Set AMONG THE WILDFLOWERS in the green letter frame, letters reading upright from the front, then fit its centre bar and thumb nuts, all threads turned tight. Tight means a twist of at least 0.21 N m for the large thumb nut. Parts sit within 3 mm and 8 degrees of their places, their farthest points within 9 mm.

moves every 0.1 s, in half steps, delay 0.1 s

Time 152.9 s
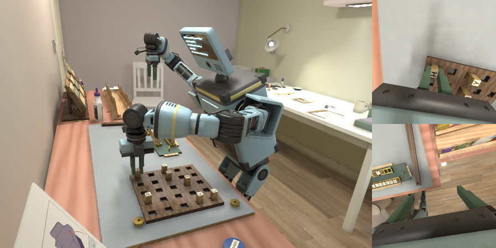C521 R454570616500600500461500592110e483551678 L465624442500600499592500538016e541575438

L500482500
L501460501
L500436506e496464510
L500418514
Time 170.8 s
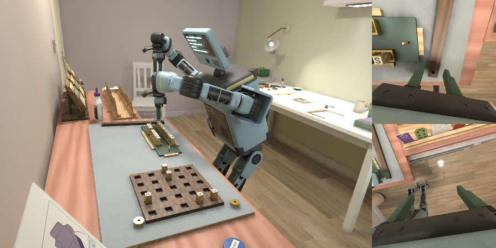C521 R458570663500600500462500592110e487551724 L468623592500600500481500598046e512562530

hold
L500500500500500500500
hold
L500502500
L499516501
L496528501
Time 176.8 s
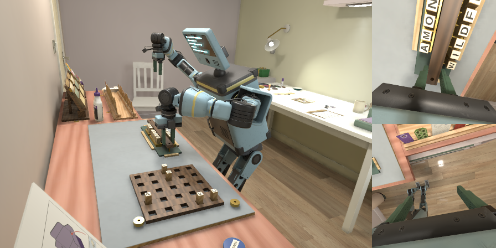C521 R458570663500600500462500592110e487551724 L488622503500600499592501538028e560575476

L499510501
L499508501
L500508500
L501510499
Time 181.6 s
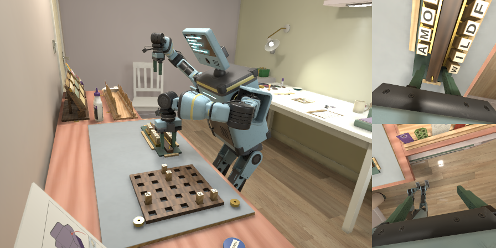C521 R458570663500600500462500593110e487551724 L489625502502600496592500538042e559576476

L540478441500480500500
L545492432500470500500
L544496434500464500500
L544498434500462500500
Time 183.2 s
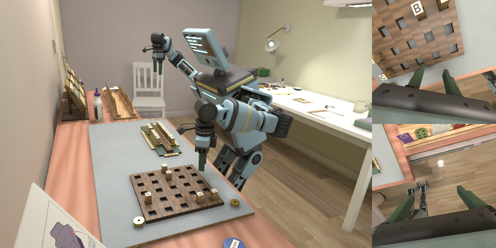C521 R458570663500600500462500592110e487552724 L525619447502600498516501599045e595581471

L544498434499464501500e517498503
L544498434499462501500e510500501
L545502435499462499500e506502500
L544498434497462500500e500498500
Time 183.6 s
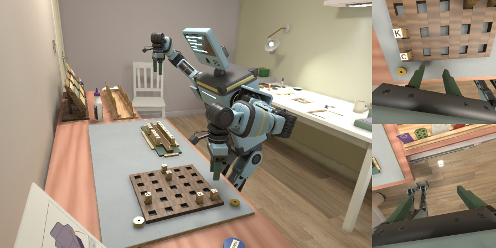C521 R458570663500600500462500593110e487551724 L535619432502600499487501599045e598581471

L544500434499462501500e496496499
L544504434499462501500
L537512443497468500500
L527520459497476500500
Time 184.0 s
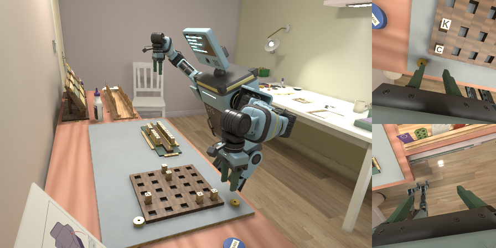C521 R458570663500600500462500592110e487551724 L545619418501600499459502591045e597581471

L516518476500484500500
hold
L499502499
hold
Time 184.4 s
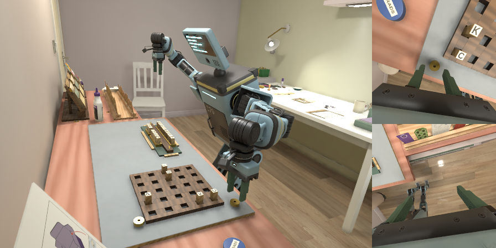C521 R458570663500600500462500592110e487551724 L548622412501600499448502585045e595581471

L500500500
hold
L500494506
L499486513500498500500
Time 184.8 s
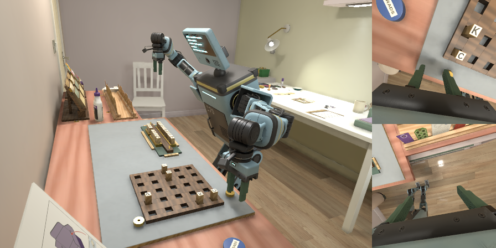C521 R458570663500600500462500593110e487551724 L548622412502600499448502585045e595581471

L496486524500490500500
L494494534500480500500
L496502541500472500500
L496508541501468501500
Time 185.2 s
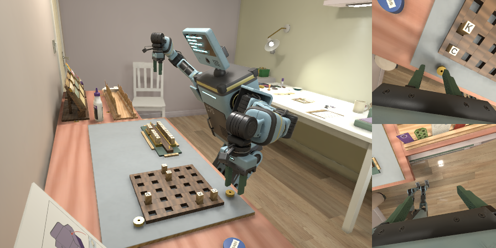C521 R458570663500600500462500593110e487551724 L548620417502600498441502581045e599581471

L496514533501470501500
L496520521501476501500
L496518513501484501500
L500510506
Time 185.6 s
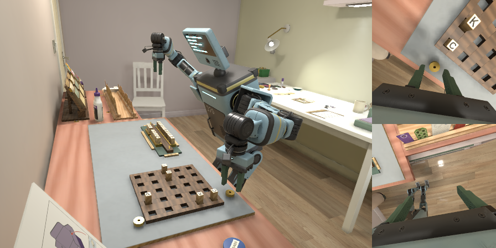C521 R458570663500600500462500592110e487551724 L547623424501600499424502565045e604583472

hold
hold
L499500499500500500500
L499504499500492500500
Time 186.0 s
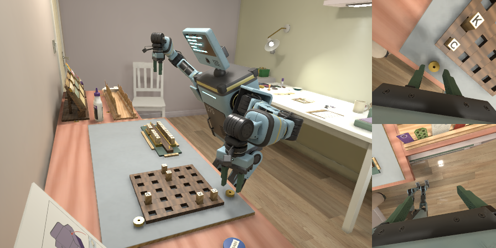C521 R458570663500600500462500592110e487551724 L547624425501600499423501564045e605584472

L499508499500484500500
L501508499500480500500
L501508499500480500500
L500514500500488500500
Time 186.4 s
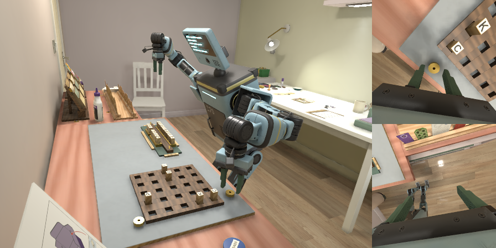C521 R458570663500600500462500592110e487551724 L547625424501600499416501555045e605584472

L499518499500496500500
L499518499
L500516500
hold
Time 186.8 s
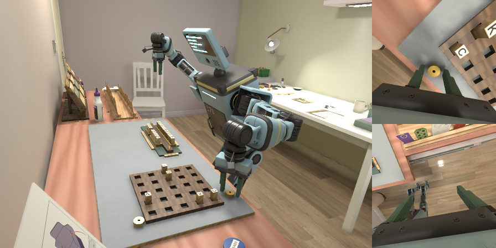C521 R458570663500600500462500592110e487551724 L546629424501600499414501551045e605585472

hold
hold
L500500500500500500460
L500500500500500500460
L500500500500500500460
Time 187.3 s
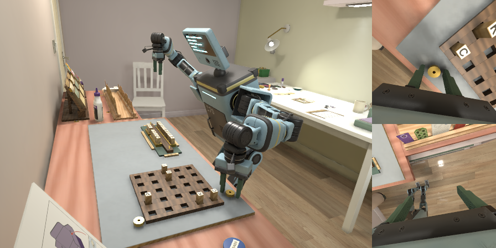C521 R458570663500600500462500592110e487551724 L547630424501600499414501552043e605585472

L500500500500500500470
hold
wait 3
L499480501
L496458504500498500500
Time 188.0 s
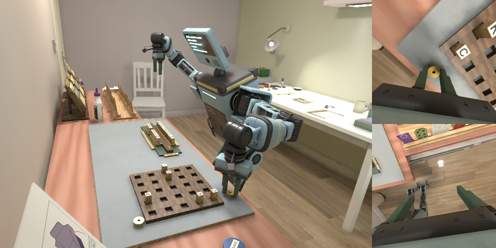C521 R458570663500600500462500592110e487551724 L547630424501600499414501551029e605585472

L482446524500490500500
L466448545500480500500
L453468561500472500500
L445488569503464500500
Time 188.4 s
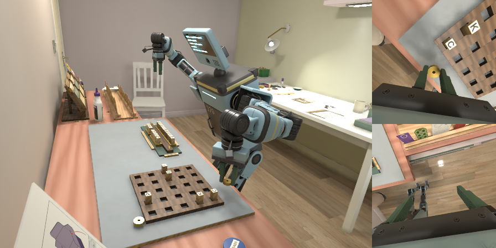C521 R458570663500600500462500593110e487551724 L543619429501600499410501545029e603583472

L443498574503462500500e484492496
L443500574500462500500e483490497
L443500574500462500500e479492496
L445500575503460500500e470492493
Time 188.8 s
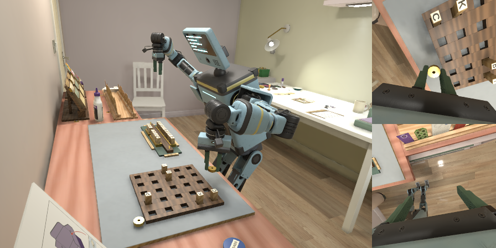C521 R458570663500600500462500592110e487551725 L531618445501600499402501519029e600582472

L443498574501460501500e466490497
L445498572500460500500e460488497
L445500572500460500500e456488499
L443502574501462501500e452488500
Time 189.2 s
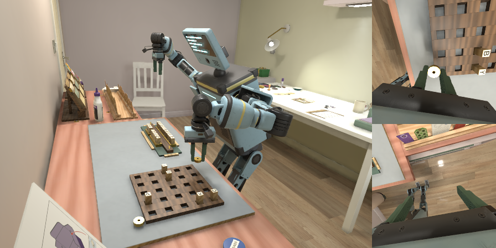C521 R458570663500600500462500592110e487551724 L519618461500600499401500489029e592579471

L443500574501462501500
L443500574500460500500
L443500574500460500500
L443500574500462500500
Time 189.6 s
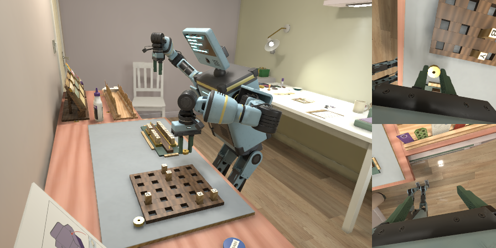C521 R458570663500600500462500592110e487551724 L506618477500600499408500460029e581577471

L445502572500462500500
L448504569500462500500e441486514
L459506555500466500500e452484514
L473508538500474500500
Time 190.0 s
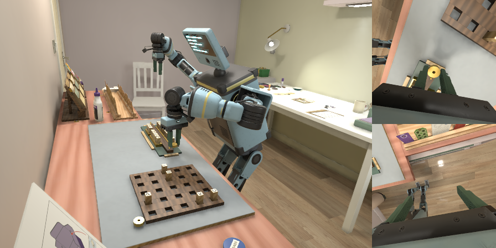C521 R458570663500600500462500592110e487551724 L494619493500600498423499436029e567574474

L486506520501484501500
hold
hold
hold
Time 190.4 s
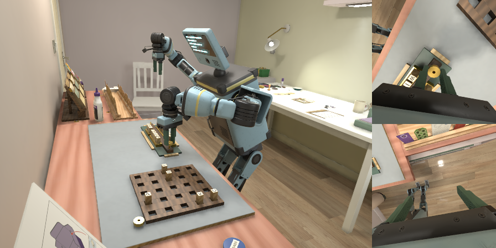C521 R458570663500600500462500592110e487551724 L490620498500600499432499426029e563573475

hold
L500502500
L500504497
L500506497
L500508500
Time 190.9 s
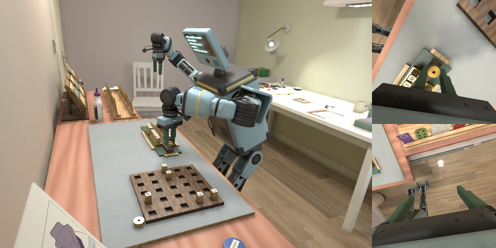C521 R458570663500600500462500592110e487551724 L490620498500600499432499427029e563574475

L500510500
L500510500
L500510500
L500510500
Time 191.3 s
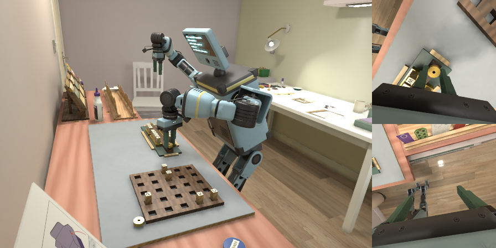C521 R458570663500600500462500592110e487551724 L490622498500600499432499427029e563574475

L500510500
L500510500
L500500500
hold
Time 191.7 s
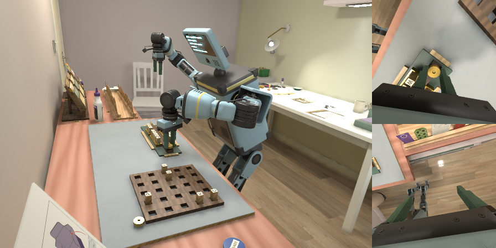C521 R458570663500600500462500592110e487551724 L490623498500600499432499427029e563575475

hold
hold
hold
hold
L500502500500546500500
